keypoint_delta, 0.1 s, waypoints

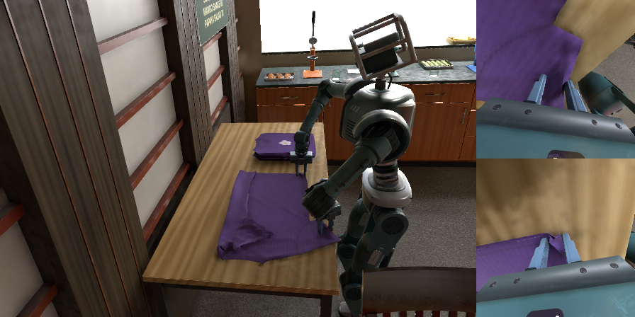R 257 996 1694, 0 100 1, 99 1 -15, 29. L 287 996 1226, 0 100 -1, 95 1 32, 37. Base. Camera 1811, -3 46 89, 100 7 0

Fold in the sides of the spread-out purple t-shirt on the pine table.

R498502500507500499498499501 L498502499498500497507500500 B500500500
